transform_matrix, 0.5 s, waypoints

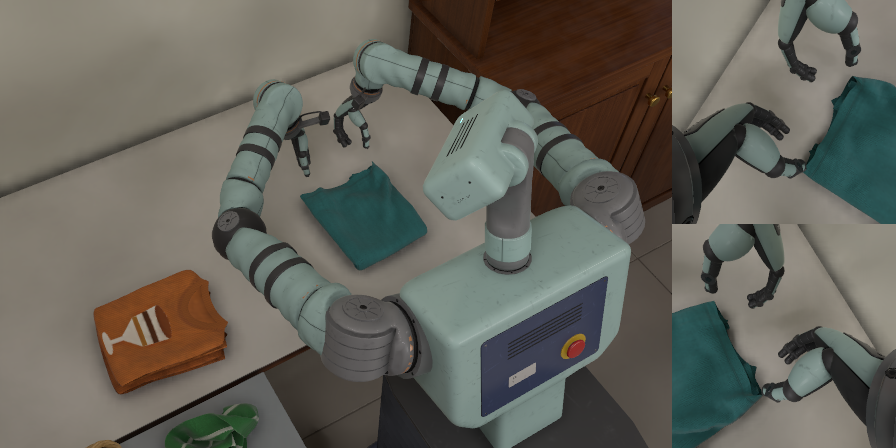R 616 -65 75, -48 -1 -88, 81 38 -45, 42, tips 13 12 104, 18 67 105, 3 67 105. L 612 55 73, -48 0 -88, -81 37 45, 42, tips 13 -12 104, 18 -67 105, 3 -67 106. Base. Camera -353 551 1331, 51 -30 -80, -50 -87 1
right matrix: -0.335 0.811 -0.479 0.616 0.926 0.379 -0.007 -0.065 0.176 -0.446 -0.878 0.075; gripper: 0.042; thumb: 0.013 0.012 0.104; index: 0.018 0.067 0.105; middle: 0.003 0.067 0.105
left matrix: -0.328 -0.813 -0.482 0.612 -0.928 0.374 0.000 0.055 0.180 0.447 -0.876 0.073; gripper: 0.042; thumb: 0.013 -0.012 0.104; index: 0.018 -0.067 0.105; middle: 0.003 -0.067 0.106
base: 0.000 0.000 0.000

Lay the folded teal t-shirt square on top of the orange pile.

right matrix: -0.345 0.838 -0.423 0.617 0.925 0.380 -0.001 -0.065 0.160 -0.392 -0.906 0.087; gripper: 0.052; thumb: 0.013 0.006 0.104; index: 0.018 0.072 0.105; middle: 0.004 0.072 0.105
left matrix: -0.339 -0.839 -0.427 0.613 -0.928 0.374 0.002 0.055 0.158 0.397 -0.904 0.086; gripper: 0.053; thumb: 0.013 -0.006 0.104; index: 0.018 -0.072 0.105; middle: 0.003 -0.072 0.106
